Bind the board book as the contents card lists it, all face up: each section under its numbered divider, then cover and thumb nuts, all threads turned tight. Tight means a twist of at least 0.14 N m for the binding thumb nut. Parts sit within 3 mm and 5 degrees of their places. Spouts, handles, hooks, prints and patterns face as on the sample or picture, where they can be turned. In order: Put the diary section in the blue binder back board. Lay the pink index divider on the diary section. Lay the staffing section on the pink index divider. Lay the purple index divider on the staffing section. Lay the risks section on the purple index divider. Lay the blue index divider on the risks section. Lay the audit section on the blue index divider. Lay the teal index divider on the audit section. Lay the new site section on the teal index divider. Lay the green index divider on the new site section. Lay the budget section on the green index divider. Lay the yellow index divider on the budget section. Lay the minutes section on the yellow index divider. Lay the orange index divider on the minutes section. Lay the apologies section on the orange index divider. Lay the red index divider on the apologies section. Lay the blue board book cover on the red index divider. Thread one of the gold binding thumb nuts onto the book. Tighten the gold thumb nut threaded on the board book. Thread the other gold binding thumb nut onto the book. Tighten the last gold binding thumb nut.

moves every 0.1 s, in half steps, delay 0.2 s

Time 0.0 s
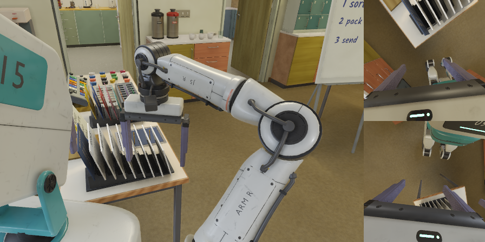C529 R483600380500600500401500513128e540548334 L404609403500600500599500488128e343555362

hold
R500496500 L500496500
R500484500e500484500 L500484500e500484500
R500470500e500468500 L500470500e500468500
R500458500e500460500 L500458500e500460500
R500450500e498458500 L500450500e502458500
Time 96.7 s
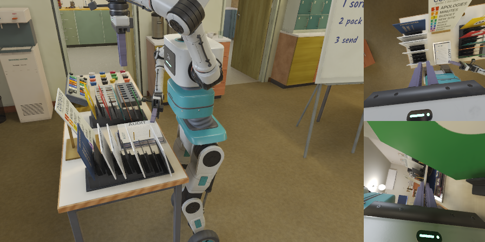C529 R462669551494514401492599514004e468604668 L444569485500600500466500594013e501518439

hold
R499502506
R496504518504500498500
R494504532
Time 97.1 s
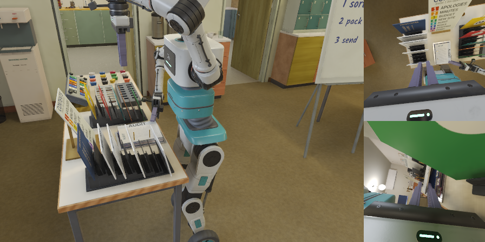C529 R462669551494514401492599514018e468604668 L444569485500600500466500594013e501518439

R493500539502500500500
R498494534502496502500
R506484517502492504500
R517468496501486508500
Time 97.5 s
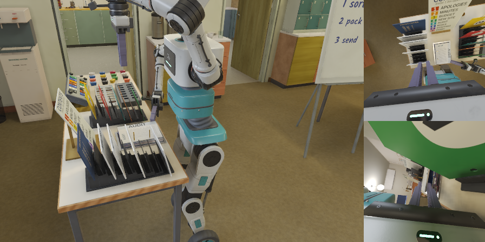C529 R461670557494516401492598516018e468600670 L444569485500600500466500594013e501518439

R527452477503476512500
R533440464502470514500
R531436459502468514500
R522434464504468517500
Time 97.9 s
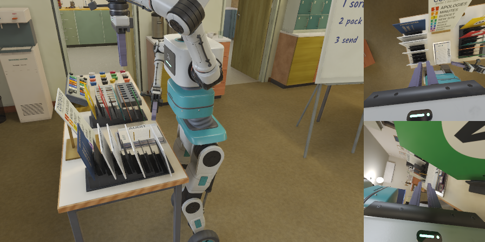C529 R464663557505518402484597517018e467593671 L444569485500600500466500594013e501518439

R514432469504468519500
R503432476506468519500
R490432487506468519500
R476436497508470519500
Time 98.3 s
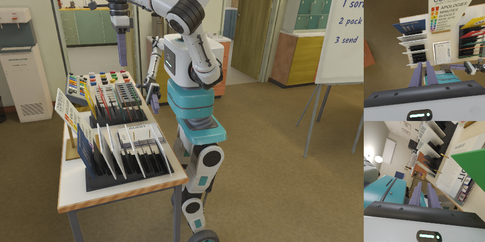C529 R469648549526523406468594514018e464588671 L444569485500600500466500594013e501518439

R463442508508472519500
R450450516508472521500
R439458525510472521500
R430466532509474523500
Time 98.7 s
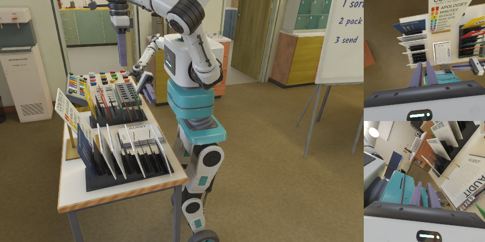C529 R465635548541532415453588510018e461585671 L444569485500600500466500594013e501518439

R423476539509476523500
R418484545509476523500
R414488548509474525500e455500472
R409490552509474525500e455502470
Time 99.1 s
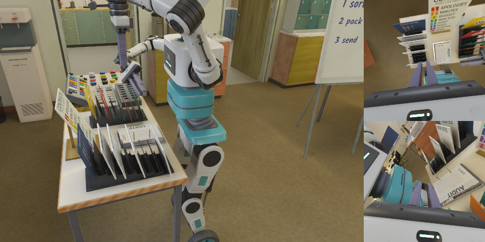C529 R448626555551548429435575505018e454587667 L444569485500600500466500594013e501518439

R409492554509476525500e457502469
R411496556511476526500
R412498560511476527500
R418504563511476527500
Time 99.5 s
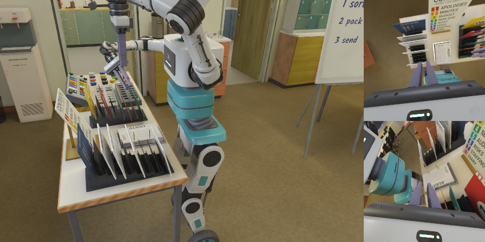C529 R428623567552563443421561496018e444587660 L444569485500600500466500594013e501518439

R426510566511476527500
R435516571511474526500
R443522574511474526500
R451528573511476526500
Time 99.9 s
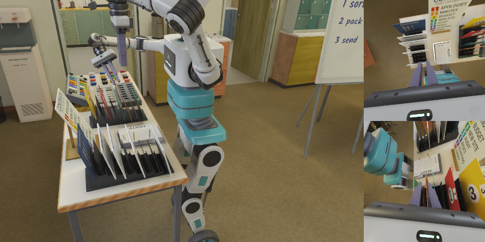C529 R410623581547577457412545485018e437586654 L444569485500600500466500594013e501518439

R459532572511478526500
R472538561510482521500
R487544543507488513500
R497548524503492506500
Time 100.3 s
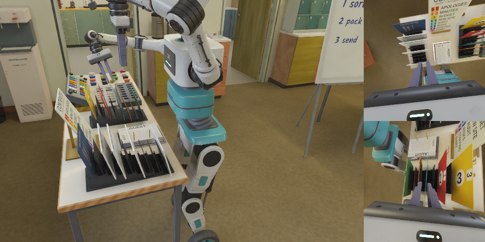C529 R398628597537588472409529471018e436585654 L444569485500600500466500594013e501518439

R507552511
R511548505
R508534503
R504520500
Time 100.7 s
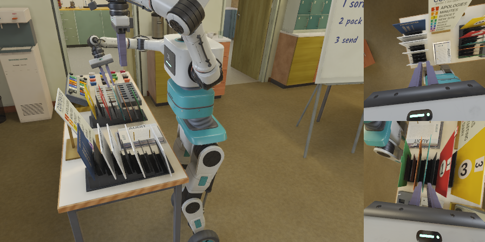C529 R397637603534591476409525466018e439587656 L444569485500600500466500594013e501518439

R502508500
hold
hold
R500500500500500500482
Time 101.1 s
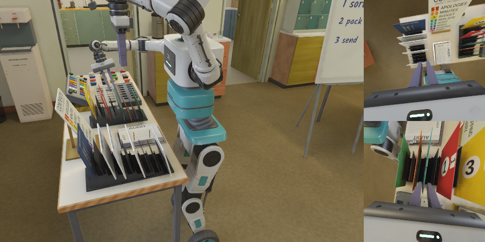C529 R399644604533591476409524466018e441588657 L444569485500600500466500594013e501518439

hold
hold
hold
hold
hold
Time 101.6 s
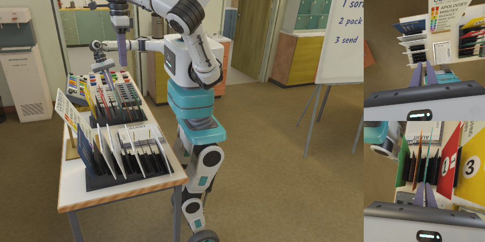C529 R399644604533591477409525466002e441588658 L444569485500600500466500594013e501518439

R498498500
R496484500
R492468497
R490450497498502500500
R488436499496504498500
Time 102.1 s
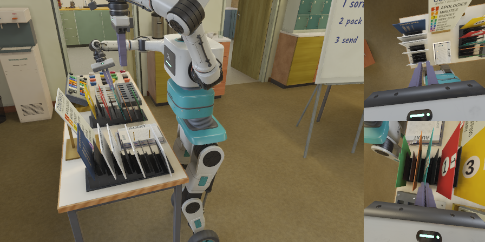C529 R398643604534591477409525466002e441588657 L444569485500600500466500594013e501518439

R490432499491508491500e485478490
R493438491486512484500e485484488
R496442465484518482500
R497446437484520480500
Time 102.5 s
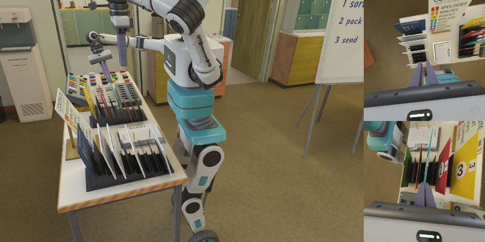C529 R396630603536589472409526468002e438584655 L444569485500600500466500594013e501518439

R498448413484522482500
R502454398486524482500
R511460391486524480500
R519464392485524478500
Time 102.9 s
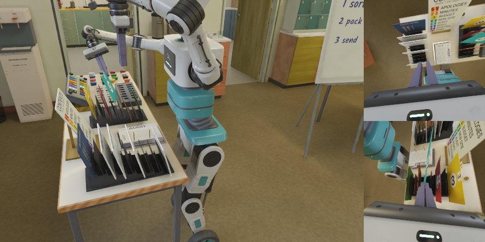C529 R395617591542579456409536478002e433584650 L444569485500600500466500594013e501519439

R532470403485524476500
R545476415487524476500
R557486430487524474500
R567494444485522472500e536514539
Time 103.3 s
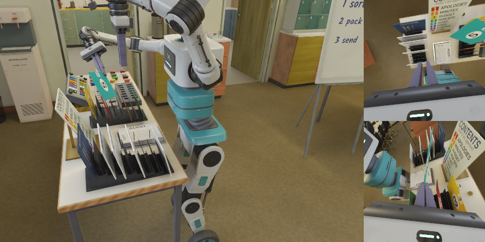C529 R400609567545566440414549490002e430586647 L444569485500600500466500594013e501519439

R574502453485522470500e543512543
R580506457485520470500e547510544
R581512459485520470500
R583516462487520470500
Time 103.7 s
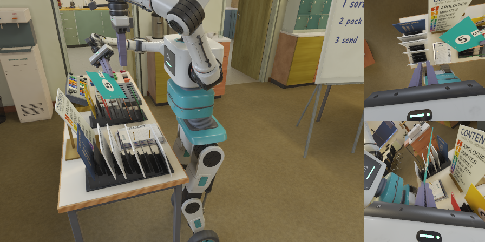C529 R414607553545550426425566499002e437589653 L444569485500600500466500594013e501518439

R585522464487520470500
R584528470487520470500
R583534480487520472500
R580540487489518474500
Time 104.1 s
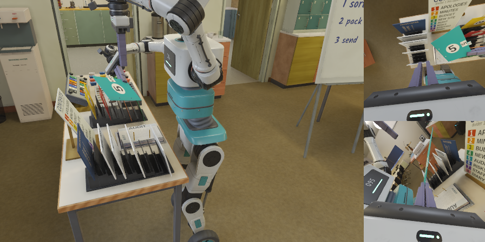C529 R430609545543534416440580502002e448590662 L444569485500600500466500594013e501518439

R577546497491518475500
R572552505493518475500
R563558514493518477500
R556562519492518479500
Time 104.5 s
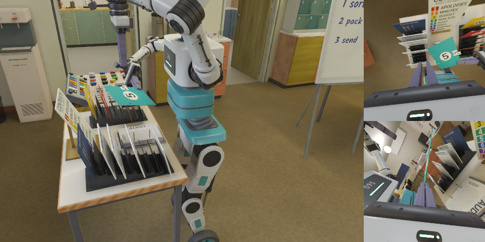C529 R448617541535517408459591501002e459588669 L444569485500600500466500594013e501518439

R546572522494520479500
R533582524497522477500
R513592528497522477500
R497596528499520478500
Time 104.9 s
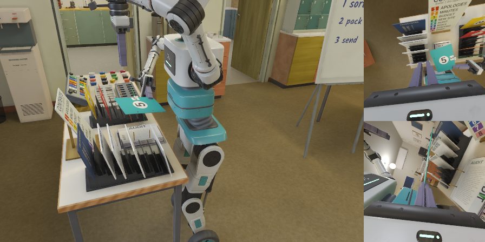C529 R463633544521505402478598501002e465588672 L444569485500600500466500594013e501518439

R487586521500516482500
R484570514501514488500e501540488
R487548508501508492500
R493528505502504496500
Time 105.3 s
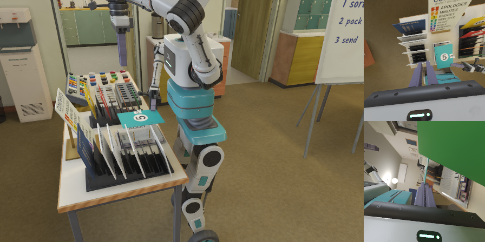C529 R463653550505501400495600501002e468599670 L444569485500600500466500594013e501518439

R498514502
R498504500500500500500
hold
hold
